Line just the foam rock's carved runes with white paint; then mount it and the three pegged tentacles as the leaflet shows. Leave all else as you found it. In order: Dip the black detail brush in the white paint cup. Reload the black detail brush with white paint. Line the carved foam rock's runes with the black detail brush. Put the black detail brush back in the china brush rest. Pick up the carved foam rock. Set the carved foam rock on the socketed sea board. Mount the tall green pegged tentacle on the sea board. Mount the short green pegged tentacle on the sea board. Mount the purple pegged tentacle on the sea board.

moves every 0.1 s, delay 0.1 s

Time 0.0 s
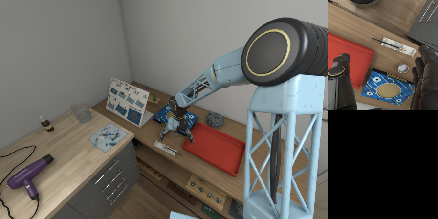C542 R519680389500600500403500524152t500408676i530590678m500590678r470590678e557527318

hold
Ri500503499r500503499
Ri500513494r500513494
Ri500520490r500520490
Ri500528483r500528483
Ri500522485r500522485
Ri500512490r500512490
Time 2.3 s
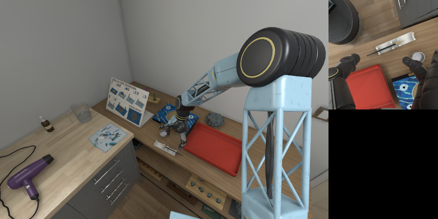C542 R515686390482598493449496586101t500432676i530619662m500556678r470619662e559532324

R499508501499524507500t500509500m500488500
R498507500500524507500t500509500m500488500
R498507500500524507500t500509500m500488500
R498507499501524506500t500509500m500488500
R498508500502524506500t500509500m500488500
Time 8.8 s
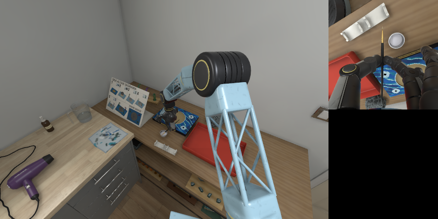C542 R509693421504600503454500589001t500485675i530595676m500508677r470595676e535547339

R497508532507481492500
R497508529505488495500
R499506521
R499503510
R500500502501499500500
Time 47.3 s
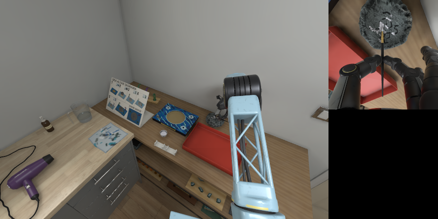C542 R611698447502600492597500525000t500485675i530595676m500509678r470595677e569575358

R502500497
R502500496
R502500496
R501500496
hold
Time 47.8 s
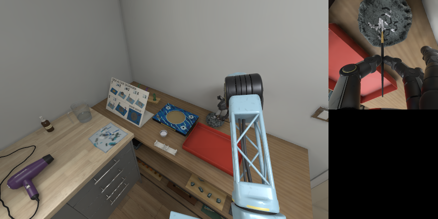C542 R612697445502600492597500525000t500485675i530595676m500509677r470595677e569574357

R500499499
R500496501
R500494503
R500495508
R501498513
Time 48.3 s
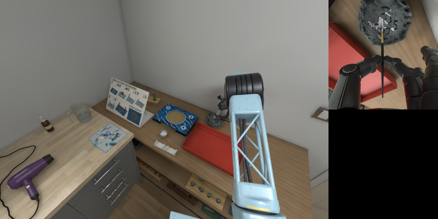C542 R612696445502600492597500525000t500485675i530595676m500509677r470595677e569573357

R502500515
R502500515
R501502515
R501504514
R501504509
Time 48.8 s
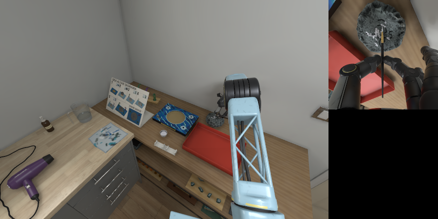C542 R613696453502600492597500525000t500485675i530595676m500509677r470595677e571580360

hold
hold
hold
R500502500
R500504498
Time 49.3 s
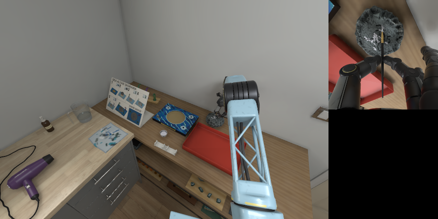C542 R613697455502600492597500525000t500485675i530595676m500509677r470595677e572583361

hold
hold
R502499499
R503499498
R504499497
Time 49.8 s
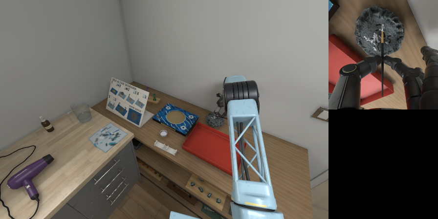C542 R613698454502600492597500525000t500485675i530595676m500509677r470595677e572583361

R504500496
hold
R501499499
R500496502
R499493502
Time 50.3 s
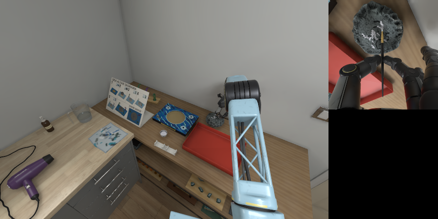C542 R614698453502600492597500525000t500485675i530595676m500509677r470595677e572582360

R500495498
R502498494
R502501494
R501503497
R500504498
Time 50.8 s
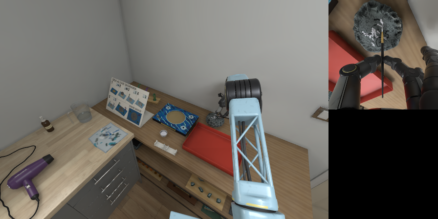C542 R615696452502600492597500525000t500485675i530595676m500509677r470595677e572580360

R500504498
hold
R501501499
R501500498
R502500497
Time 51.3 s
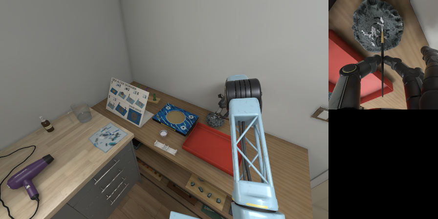C542 R615698451502600492597500525000t500485675i530595676m500509677r470595677e572580360

R503499496
R503499496
R503500496
R503500496
hold
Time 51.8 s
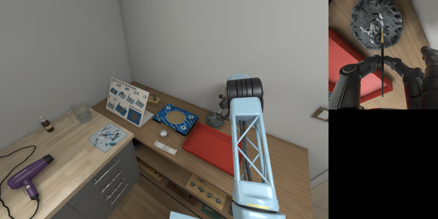C542 R616698449502600492597500525000t500485675i530595676m500509677r470595677e573578359

R501498499
R500496501
R500494502
R506495501
R512499499
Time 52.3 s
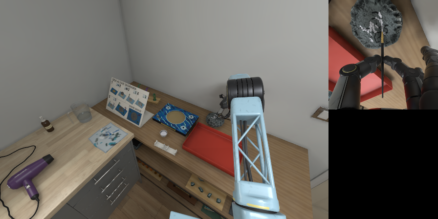C542 R617696449502600492597500525000t500485675i530595676m500509677r470595677e573578359

R511502497
R505504498
R500503499
R500504498
hold
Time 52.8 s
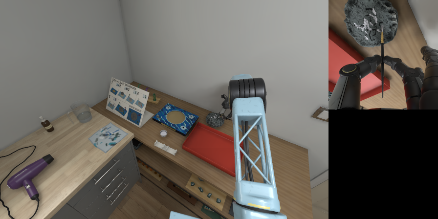C542 R620697448502600492597500525000t500485675i530595676m500509677r470595677e575579359

hold
R500499499
R502500497
R503500496
R503499495
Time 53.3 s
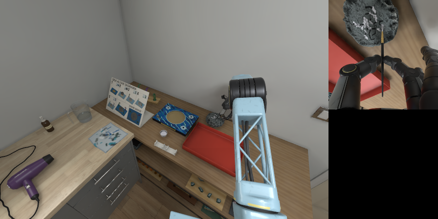C542 R620698447502600492597500525000t500485675i530595676m500509677r470595677e575578358

hold
hold
R499497501
R498494502
R490495499
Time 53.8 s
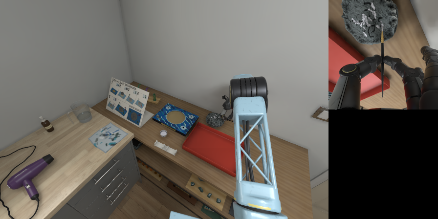C542 R621697446502600492597500525000t500485675i530595676m500509677r470595677e575577358

R484499496
R487502496
R496502498
R501503498
R501504498
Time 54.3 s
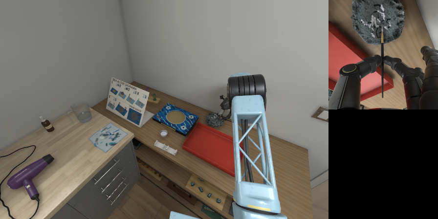C542 R617696445502600492597500525000t500485675i530595676m500509677r470595677e572574357

hold
hold
R501500498
R501500496
R501500495
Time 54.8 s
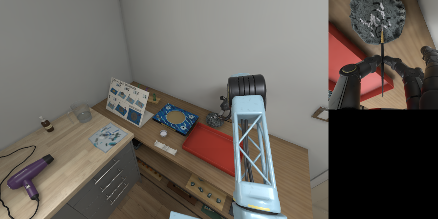C542 R617698445502600492597500525000t500485675i530595676m500509677r470595677e572574357

R501500494
R501500494
R502500495
hold
R500499499
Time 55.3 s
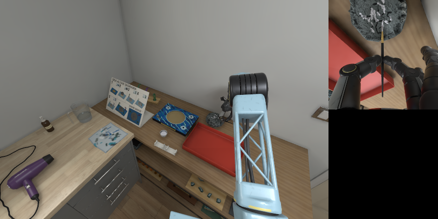C542 R617698442502600492597500525000t500485675i530595676m500509677r470595677e572572356

R499496501
R499493502
R496495501
R493498498
R491501496
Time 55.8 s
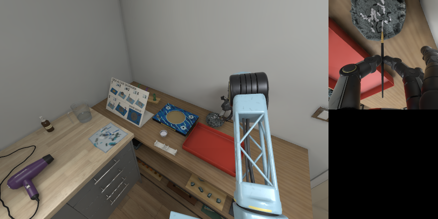C542 R617696442502600492597500525000t500485675i530595676m500509677r470595677e572571356

R492501496
R494502497
hold
R500500500
hold
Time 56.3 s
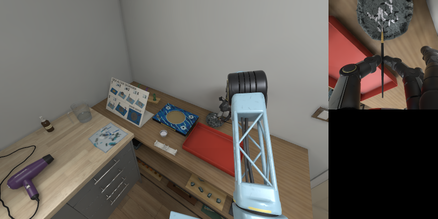C542 R613697441502600492597500525000t500485675i530595676m500509677r470595677e570570355

R501500500
R501503498
R501504498
R500503498
R500501499
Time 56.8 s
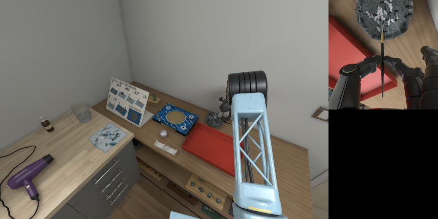C542 R614697441502600492597500525000t500485675i530595676m500509677r470595677e570570355

R501500498
R502499497
R503499496
R503500496
R503500496
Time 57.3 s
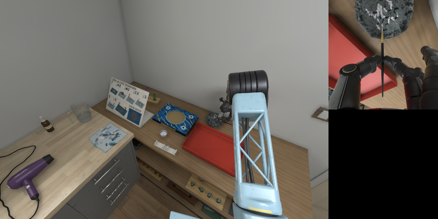C542 R614697440502600492597500525000t500485675i530595676m500509677r470595677e570569355

R502500496
R502500496
R502500496
hold
R501499499
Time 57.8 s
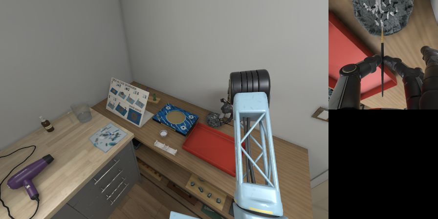C542 R616698437502600492597500525000t500485675i530595676m500509677r470595677e571568354

R500496501
R499493503
hold
hold
hold
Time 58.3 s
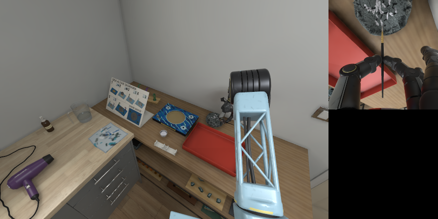C542 R616696438502600492597500525000t500485675i530595676m500509677r470595677e571567354

hold
R493492498
R483486496
R466484492499502500500
R453488489498503500500
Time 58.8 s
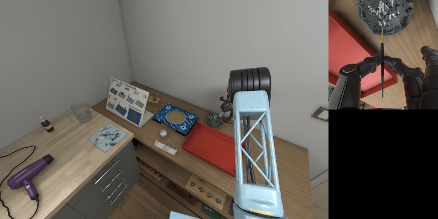C542 R614694437502600492597500525000t500485675i530595676m500509677r470595677e568565352

R444491488498504500500
R441493487497504499500
R441495487496505499500
R441497488496505500500
R441498488497505500500
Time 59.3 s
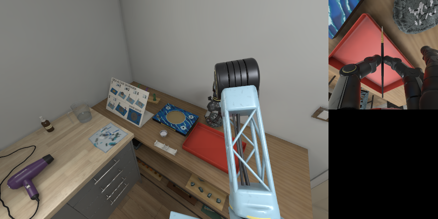C542 R588689432502599489598500519000t500485675i530595676m500509677r470595677e552556348

R442498487497505500500
R441498488497505500500
R442499488496505500500
R442500488496505500500
R442501488497505500500
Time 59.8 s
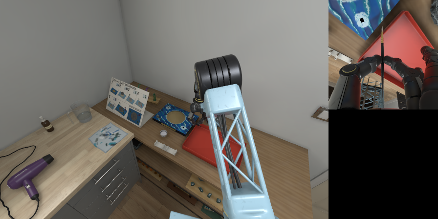C542 R555688425501599483600500509000t500485675i530595676m500509677r470595677e536553343

R441502488497505500500
R442502488497505500500
R442504488497505500500
R442505488497505500500
R443509488497504501500
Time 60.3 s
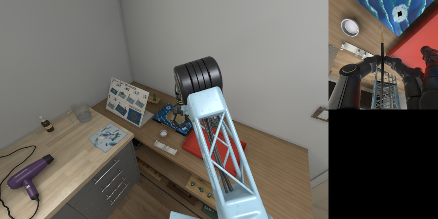C542 R524689419500598478600500499000t500485675i530595676m500509677r470595677e521554340

R447513489498503501500
R460517491
R475517494
R489511497
hold
